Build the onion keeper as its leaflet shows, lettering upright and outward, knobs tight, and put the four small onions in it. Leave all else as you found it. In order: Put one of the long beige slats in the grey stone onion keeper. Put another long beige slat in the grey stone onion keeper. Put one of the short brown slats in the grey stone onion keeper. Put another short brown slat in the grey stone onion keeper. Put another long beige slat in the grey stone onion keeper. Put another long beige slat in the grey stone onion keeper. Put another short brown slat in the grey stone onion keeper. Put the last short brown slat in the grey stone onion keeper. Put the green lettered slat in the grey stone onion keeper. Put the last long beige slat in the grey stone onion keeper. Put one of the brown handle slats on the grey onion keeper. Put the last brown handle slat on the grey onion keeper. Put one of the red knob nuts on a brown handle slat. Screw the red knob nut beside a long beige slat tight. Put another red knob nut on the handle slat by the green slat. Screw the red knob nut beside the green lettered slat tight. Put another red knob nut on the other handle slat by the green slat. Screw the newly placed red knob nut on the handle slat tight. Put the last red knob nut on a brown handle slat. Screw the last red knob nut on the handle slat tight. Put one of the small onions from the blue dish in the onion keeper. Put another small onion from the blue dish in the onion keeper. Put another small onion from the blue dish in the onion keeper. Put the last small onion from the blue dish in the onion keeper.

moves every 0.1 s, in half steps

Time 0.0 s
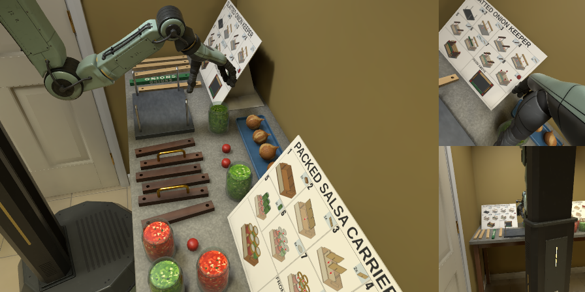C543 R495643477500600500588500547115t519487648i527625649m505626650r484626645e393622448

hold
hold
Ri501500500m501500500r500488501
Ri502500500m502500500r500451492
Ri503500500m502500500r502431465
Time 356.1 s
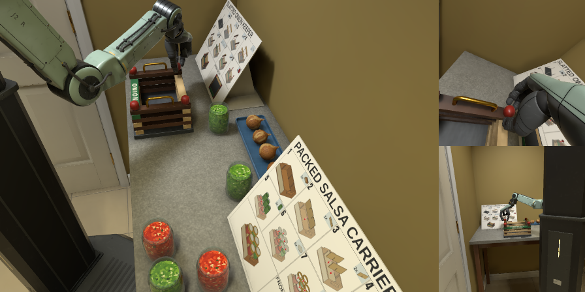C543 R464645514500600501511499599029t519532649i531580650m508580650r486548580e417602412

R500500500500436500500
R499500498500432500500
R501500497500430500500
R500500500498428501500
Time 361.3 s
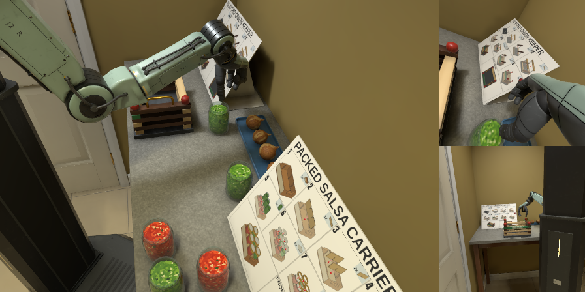C543 R513646470499600500545500589062t519516649i531597650m508596650r486548580e428603399

R592532465499492498500
R588536470499494498500
R579538474499494498500
R554530484
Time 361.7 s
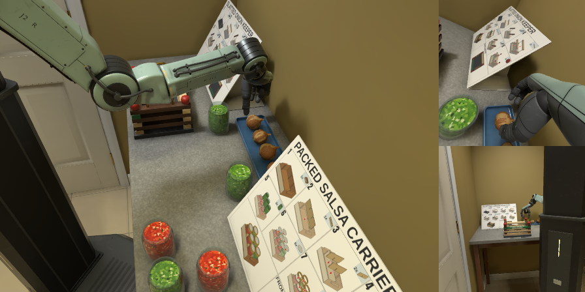C543 R531654464499600499540501591062t519516649i531597650m508597650r486548580e443596400

R526522492
R508512497
hold
hold
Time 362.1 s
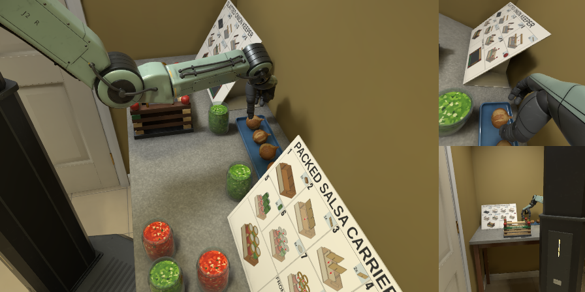C543 R533656463500600499541501591062t519516649i531597650m508597650r486548580e447594401

hold
R501522502500498500500
R499542503
R498552501502500499500
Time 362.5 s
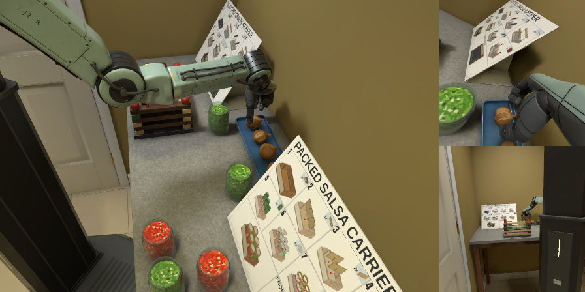C543 R533662464500600499540501592062t519516649i531597650m508597650r486548580e447594401

R498552501
R500542500
R500528500
R499516498
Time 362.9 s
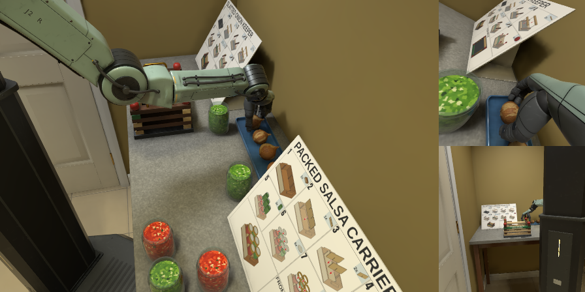C543 R533670464500600500540500592062t519516649i531596650m508597650r486548580e449593401

hold
hold
Rt500504500i500498500m500498500
Rt500507500i500495500m500495500
